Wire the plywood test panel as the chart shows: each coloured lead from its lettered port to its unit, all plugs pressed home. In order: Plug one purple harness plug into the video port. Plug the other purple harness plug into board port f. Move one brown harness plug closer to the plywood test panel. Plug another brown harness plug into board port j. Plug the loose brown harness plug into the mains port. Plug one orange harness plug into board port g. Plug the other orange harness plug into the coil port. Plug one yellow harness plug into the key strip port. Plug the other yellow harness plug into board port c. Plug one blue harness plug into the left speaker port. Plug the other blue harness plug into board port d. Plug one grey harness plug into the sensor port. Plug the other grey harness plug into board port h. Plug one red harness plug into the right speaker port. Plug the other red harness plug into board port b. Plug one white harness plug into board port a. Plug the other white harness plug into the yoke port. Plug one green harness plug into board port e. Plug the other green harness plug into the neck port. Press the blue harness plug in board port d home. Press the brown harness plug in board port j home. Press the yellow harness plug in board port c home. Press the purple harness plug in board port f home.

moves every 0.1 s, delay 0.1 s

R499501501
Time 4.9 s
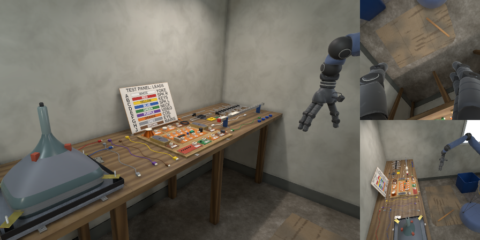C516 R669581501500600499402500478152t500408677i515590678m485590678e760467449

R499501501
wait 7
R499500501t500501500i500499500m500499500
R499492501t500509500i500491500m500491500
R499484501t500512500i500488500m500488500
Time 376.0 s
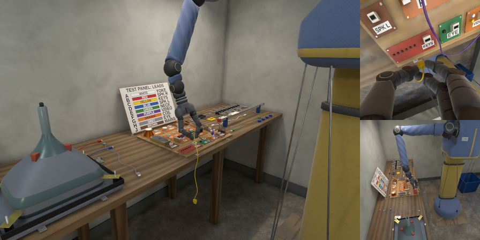C516 R523602526533592480590476537000t500488675i515519679m485497673e528424583

R506495527
R504497518
R503498509
R502500503
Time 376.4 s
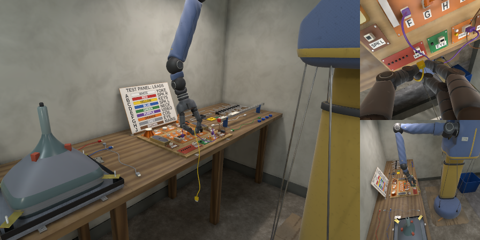C516 R525600536533592480590476537000t500488675i515519679m485497673e531420585

hold
hold
hold
hold
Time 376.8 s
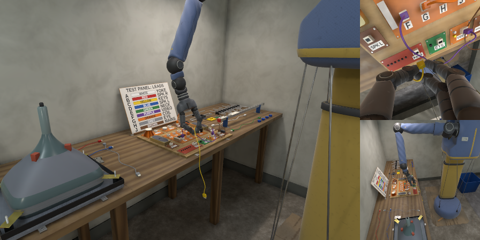C516 R525600536533592480590476537000t500488675i515519679m485497673e531420585

hold
hold
hold
hold
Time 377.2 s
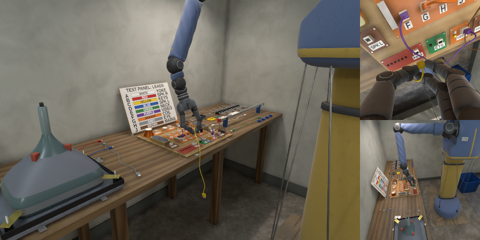C516 R525600536533592480590476537000t500488675i515519679m485497673e531420585

hold
hold
hold
hold
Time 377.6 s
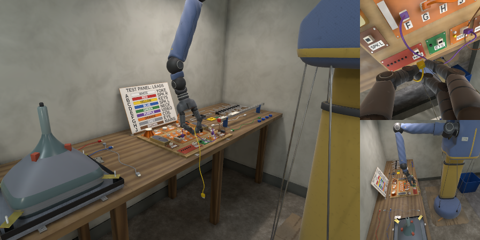C516 R525600536533592480590476537000t500488675i515519679m485497673e531420585

hold
hold
hold
hold
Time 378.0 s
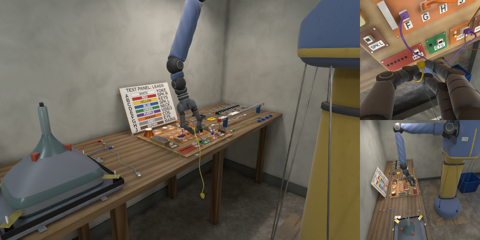C516 R525600536533592480590476537000t500488675i515519679m485497673e531420585

hold
hold
hold
hold
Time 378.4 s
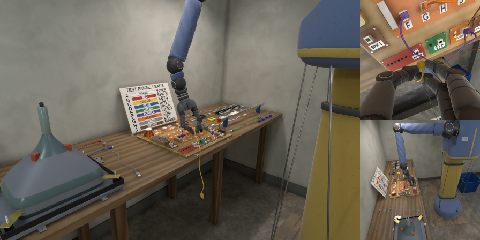C516 R525600536533592480590476537000t500488675i515519679m485497673e531420585

hold
hold
R500505503
R500510506
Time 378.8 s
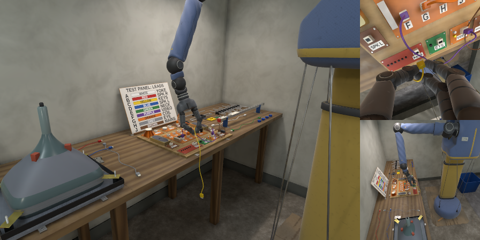C516 R525601536533592480590476537000t500488675i515519679m485497673e530421585

R499516508
R499519508500499501500
R501518504
R504514499
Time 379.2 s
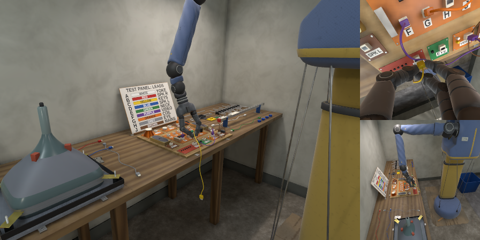C516 R524608539533592480589476538000t500488675i515519679m485497673e527426583

R504510496
R504507494
R502503492
R500501490
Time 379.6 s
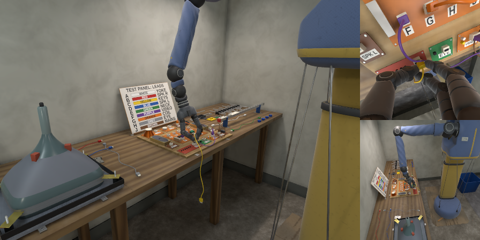C516 R525611537533592480590476538000t500488675i515519679m485497673e526428581

R498500487
R498500484
R498500483
R498500483
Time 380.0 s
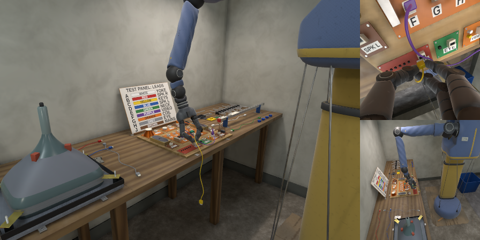C516 R524611531533592481590476538000t500488675i515519679m485497673e525430580

R498500483
R499500483
R499500483
R499500482
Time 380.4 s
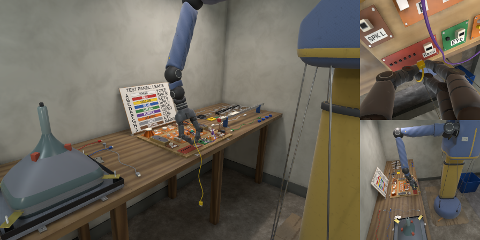C516 R523611524533592481590476538000t500488675i515519679m485497673e523432579

R498500482
R498500483
R499501487
R500501491
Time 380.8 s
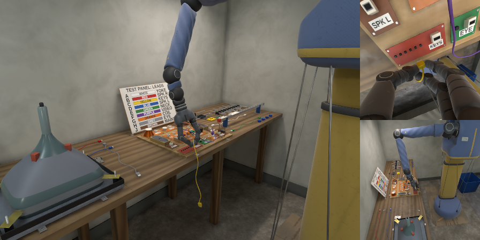C516 R522611517533592481590476538000t500488675i515519679m485497673e521434578

R500500495
hold
hold
hold
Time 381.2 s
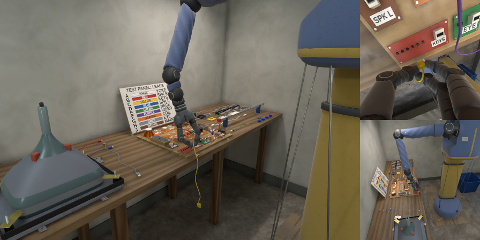C516 R521611516533592481590476538000t500488675i515519679m485497673e521435577

hold
hold
R501499500
R501495501
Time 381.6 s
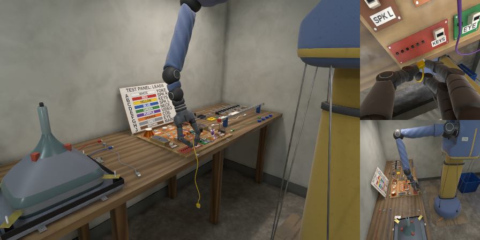C516 R521611516533592481590476538000t500488675i515519679m485497673e521435577

R502490502
R503485505
R503481509
R504483519500501499500
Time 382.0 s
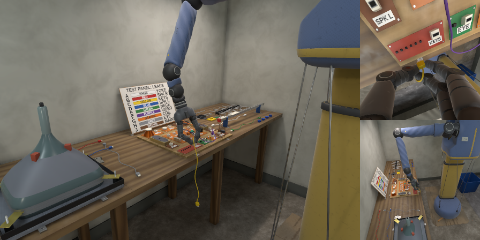C516 R522605518533593481590476537000t500488675i515519679m485497673e524430580

R506488527
R507493533
R507494533e513488511
R506495527
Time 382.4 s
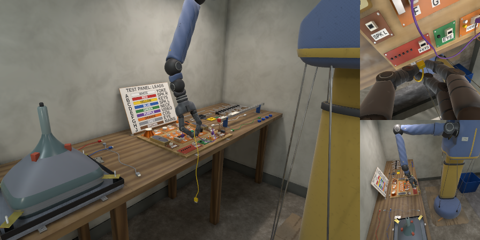C516 R524601531533592480590475537000t500488675i515519679m485497673e529423584

R504496519
R503498511
hold
hold
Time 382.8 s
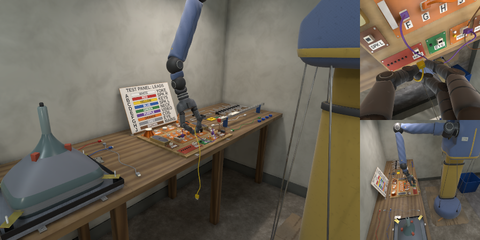C516 R525600536533592480590475537000t500488675i515519679m485497673e531421585

hold
hold
hold
hold
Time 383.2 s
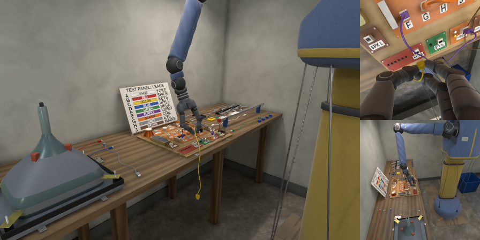C516 R525600536533592480590475537000t500488675i515519679m485497673e531421585

hold
hold
hold
hold
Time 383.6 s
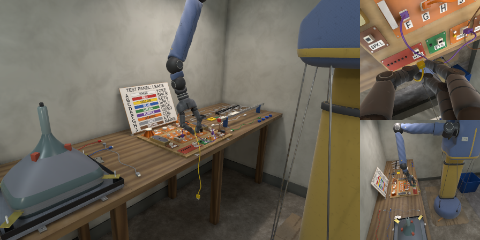C516 R525600536533592480590475537000t500488675i515519679m485497673e531421585

hold
hold
R500507501
R499515503
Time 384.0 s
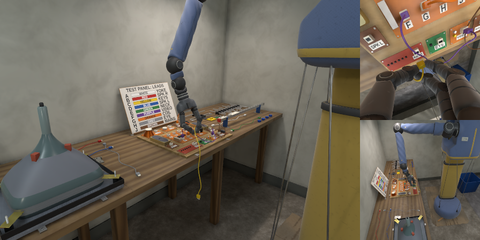C516 R525601536533592480590475537000t500488675i515519679m485497673e531422585

R499521503500499500500
R500522502
R501517499
R502510500
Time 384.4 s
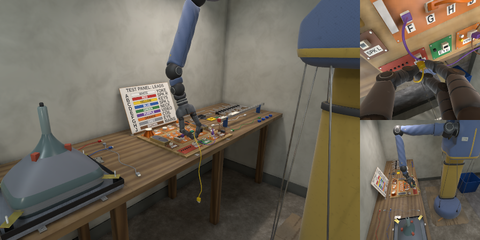C516 R524609537534592480589475538000t500488675i515519679m485497673e526428582

R502504499
R502502499
hold
hold
